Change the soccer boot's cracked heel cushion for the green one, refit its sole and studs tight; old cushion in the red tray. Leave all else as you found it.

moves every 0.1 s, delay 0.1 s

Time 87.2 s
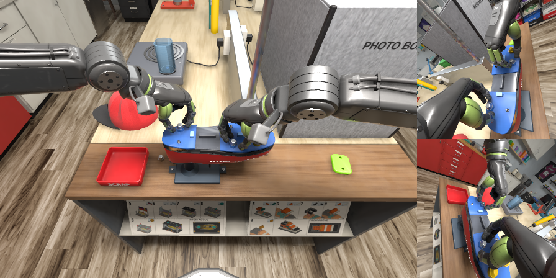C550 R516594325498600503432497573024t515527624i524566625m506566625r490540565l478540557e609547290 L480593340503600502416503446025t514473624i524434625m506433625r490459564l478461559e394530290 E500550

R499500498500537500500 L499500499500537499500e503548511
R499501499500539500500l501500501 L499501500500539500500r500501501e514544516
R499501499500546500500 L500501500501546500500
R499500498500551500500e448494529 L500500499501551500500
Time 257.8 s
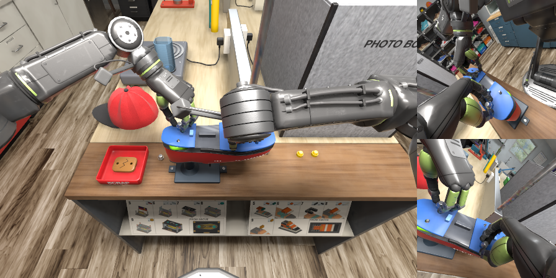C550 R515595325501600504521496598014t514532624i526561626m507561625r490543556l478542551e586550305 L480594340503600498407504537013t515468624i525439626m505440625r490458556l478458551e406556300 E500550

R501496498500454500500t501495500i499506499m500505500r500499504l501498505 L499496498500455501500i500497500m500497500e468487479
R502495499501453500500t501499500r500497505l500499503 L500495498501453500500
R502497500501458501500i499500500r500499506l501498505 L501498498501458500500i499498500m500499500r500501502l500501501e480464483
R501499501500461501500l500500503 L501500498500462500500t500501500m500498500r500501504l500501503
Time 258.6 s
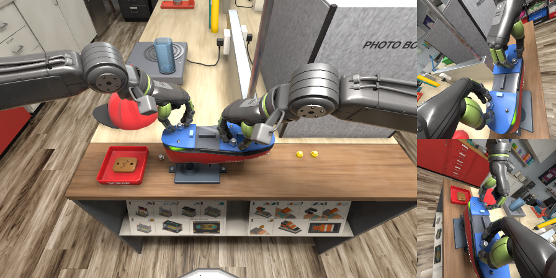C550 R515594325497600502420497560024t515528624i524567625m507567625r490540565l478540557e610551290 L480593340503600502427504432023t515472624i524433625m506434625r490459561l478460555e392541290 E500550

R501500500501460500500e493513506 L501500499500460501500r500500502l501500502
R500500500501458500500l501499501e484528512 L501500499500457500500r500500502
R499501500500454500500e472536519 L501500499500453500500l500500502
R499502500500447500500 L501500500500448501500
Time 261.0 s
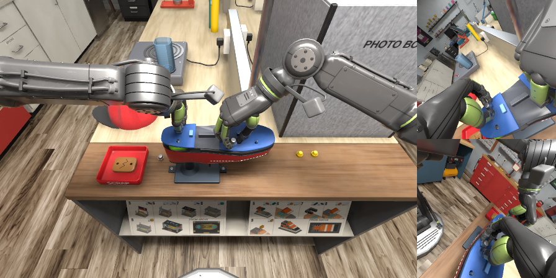C550 R515594325497600499402497482011t513535624i525560625m506561625r490540563l479539557e603563293 L481593340500600503499503400013t516468624i524441625m506440625r490460564l479461558e402538298 E500550

R500501498501543501500t506515495m500491496r500500497l500500498 L499500500500543499500t500487496i498508497m499509496
R500501499501540501500t507515495r500500497l500500498 L499499500500540499500t499486496r500500497l500500498
R500501499500538500500 L499499500500537499500r500500497l500500498
R499500499500537500500r500501497l500501498 L499499500500536499500l500500498
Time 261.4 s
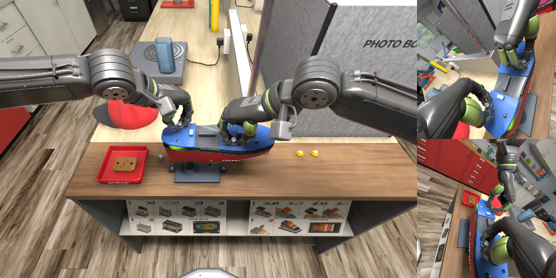C550 R515594325497600502415497553010t512535624i525559625m506561625r490540560l479540554e609560290 L480593340502600503432503427012t516467624i523440625m506440625r490460560l479460554e393539291 E500550

R499501498501538500500 L499499501500537499500e501521504
R499501498501540500500 L499499501500540499500r500499498l500499499e508536511
R499501499501542500500t506515495r500501499l500501499 L500499501500542499500e519542516
R499501499500547500500 L500499501500546499500
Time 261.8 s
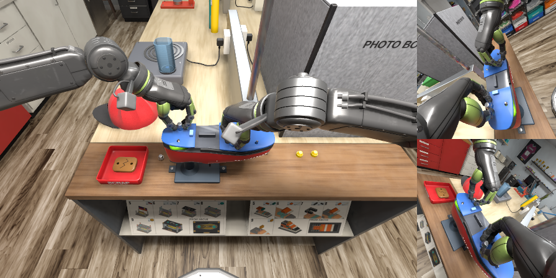C550 R515594325499600503457497590011t513535624i525560626m506561625r490541557l479541552e602560296 L480593340503600501403503474012t516467624i523440625m506440625r491460558l479460552e394548293 E500550

R499501499500553500500e448498529 L500499501499551499500t498486495r499499499l500499499
R499500499501540500500t507515495r499501499e460493521 L500499500499539499500
R500500499502518500500 L501499500500518500500
L501499499500505500500t496487496m500509496r500498499
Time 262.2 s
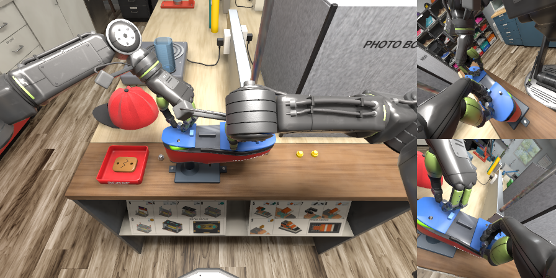C550 R515594325500600503517497599011t514534624i525559625m506561625r490542556l478541551e585558306 L480593340504600498406504534011t517466624i523440625m506440625r490459557l478459551e406557301 E500550

L501499499500501500500
Rt503514495m500494497r500501500 Lt496488496i499507498m500508496
Rt501506498i499496499m500497499 Lt499495498i500503499m500504498r500501500
R500500499500499500500t500499500i500501500m500501500r500499500e502493500 L500499500500498500500t501500500i500499500m500499500
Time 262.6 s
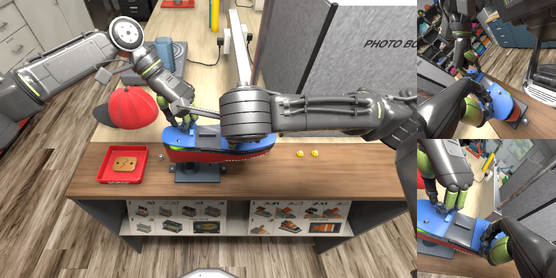C550 R515594325501600504525496597011t516534624i525559625m506560624r490542556l478541551e584558306 L481593340504600498409504542012t516467624i523440625m506440625r490457556l478458551e407556302 E500550

R500499499500494500500t500498500i500503500m500503500r500499500 L500498500500494500500t501502500i500497500m500498500
R500498499500488500500t501496500i500505500m500504500 L500497499500489500500t500504500i500496500m500496500
R501497499500474500500t501496500m500504500 L501496498500474501500
R501496499500457500500t500497500i500503500 L500496498500456501500t500502500e470486481
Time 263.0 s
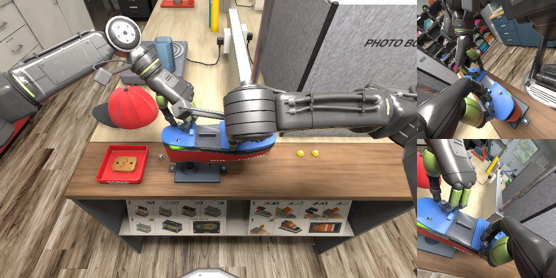C550 R515594325501600503516497599017t516531624i525562625m506563625r490542556l478541551e586555305 L480592340504600499406504533017t517469624i524436625m506437625r490458556l478458551e405556300 E500550

R502496498500451501500i500503500m500501500r500498502l501498502 L500496497500451500500t499501500m500498500r500501502l500501503
R502496498501455501500t499499500i499502500r500499506l501498505 L500497497500456499500t499501500i500499500r500501506
R502499500501460501500t499499500r500499505l501498505 L501500497500461500500l501503504e488462488
R501499501500463501500 L500499499500463500500t499501501l501501504
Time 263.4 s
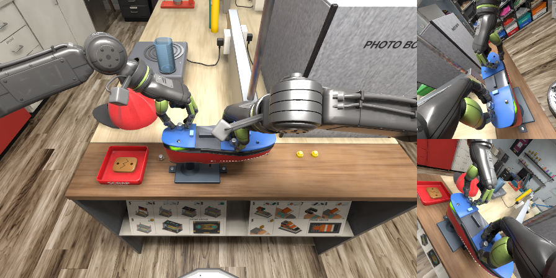C550 R515594325499600503453497588023t516529624i525566625m506566625r490540559l479540553e604556295 L480592340503600501405504469022t516471624i524435625m506434625r490459558l478459553e393551292 E500550

R501499501500463501500m500501501r500500502l500500502 L500499499500463500500r500500502l500500503
R500500501500463501500r500500502l500500502 L501501498499462500500r500500502l500500503
R500500500500462501500r500500502 L501500499500461500500r500500502
R501501500501459500500r500500502l500500502 L501500499500459500500r500500502
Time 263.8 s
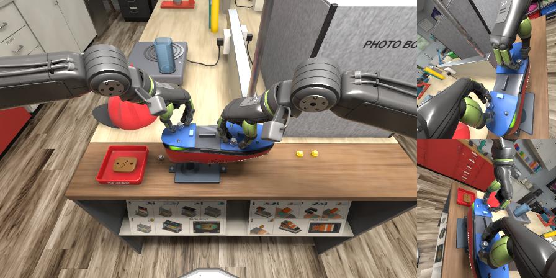C550 R515594325497600501417497556024t515528624i524566625m506566625r490540562l479539557e609556290 L480592340502600503430504429023t515472625i524434625m506434625r490459562l478461557e393539291 E500550

R500501500501457500500r500500502e484515512 L501500499500457500500r500500502l500500502
R499501500500453500500r500500502e473521519 L501500500500453501500
R499501499500447500500 L501501500500447501500
R500501499500455500500 L501500500500455501500
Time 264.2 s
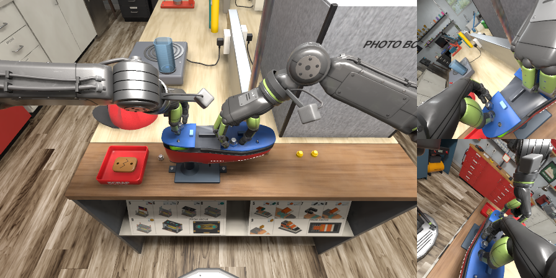C550 R515594326497600499401497489024t515528624i524566625m506567626r490540565l478539559e603562294 L480593340500600503494503400023t515472625i524434625m506434625r490459565l478461560e403537298 E500550

R500501500500476500500t499498501 L500500499500476501500t500501500
Rt498498501 L499500498500492501500
R499501498501499499500t498497501
Rt497497501 Lt500501499
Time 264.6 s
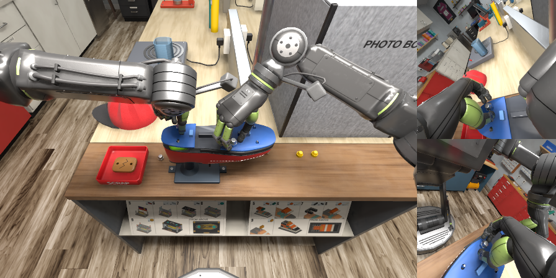C550 R515594325496600497414495450022t517529624i524566625m506567626r490540566l478539559e594564299 L481593340499600504535504406023t515472625i524434625m506434625r490459565l478461560e414536304 E500550

hold
R501502500t497497500
hold
Rt498504500i500495500m500494500 Lt500497501i500504500m500505500
Rt499504500 L500499499500501500500
